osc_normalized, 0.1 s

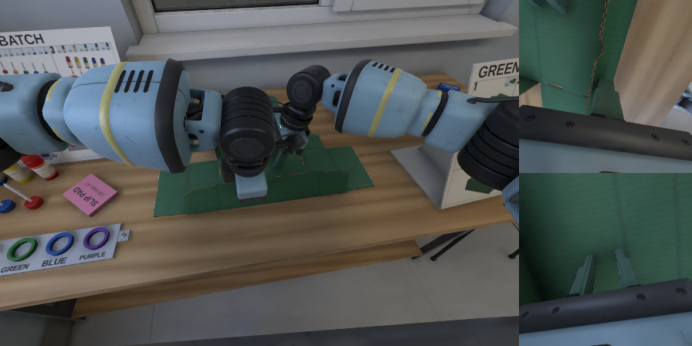R 597 -72 777, -2 26 -97, 99 10 1, 31. L 473 2 822, 19 2 -98, -98 -10 -19, 0. Base. Camera 215 -4 1204, 62 -4 -79, -6 -100 0

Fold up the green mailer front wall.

[0.000, 0.000, 0.000, 0.000, 0.000, 0.000, 0.45, 0.052, 0.005, -0.072, -0.002, -0.012, 0.012, 0.99, 0.000, 0.000, 0.000]
